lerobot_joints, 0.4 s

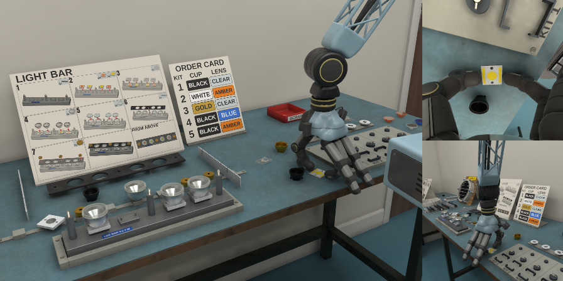R joints 25 50 44 129 -72 34 -124, 528 110 803, -2 0 -100, -94 -34 2, 35, tips 0 -30 157, 30 122 159, 0 28 160, -30 124 157. Torso joints 523. Base. Camera -289 663 1308, 88 -28 -39, -32 -95 -4
{"j1.pos": 24.6, "j2.pos": 50.4, "j3.pos": 43.8, "j4.pos": 128.8, "j5.pos": -72.1, "j6.pos": 33.9, "j7.pos": -123.7, "grip.pos": 23, "thumb_x.pos": 0.0, "thumb_y.pos": -30.3, "thumb_z.pos": 157.0, "index_x.pos": 30.3, "index_y.pos": 122.0, "index_z.pos": 159.4, "middle_x.pos": 0.0, "middle_y.pos": 28.4, "middle_z.pos": 159.8, "ring_x.pos": -30.3, "ring_y.pos": 124.1, "ring_z.pos": 157.1, "t1.pos": 522.9, "forward.pos": 0.0, "left.pos": 0.0, "turn_left.pos": 0.0}

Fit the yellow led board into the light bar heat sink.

{"j1.pos": 24.6, "j2.pos": 50.5, "j3.pos": 43.6, "j4.pos": 128.7, "j5.pos": -72.3, "j6.pos": 33.9, "j7.pos": -123.8, "grip.pos": 18, "thumb_x.pos": 0.0, "thumb_y.pos": -26.2, "thumb_z.pos": 157.9, "index_x.pos": 30.3, "index_y.pos": 125.0, "index_z.pos": 156.4, "middle_x.pos": 0.0, "middle_y.pos": 23.4, "middle_z.pos": 159.6, "ring_x.pos": -30.3, "ring_y.pos": 124.3, "ring_z.pos": 156.9, "t1.pos": 522.5, "forward.pos": -0.1, "left.pos": 0.1, "turn_left.pos": 0.0}
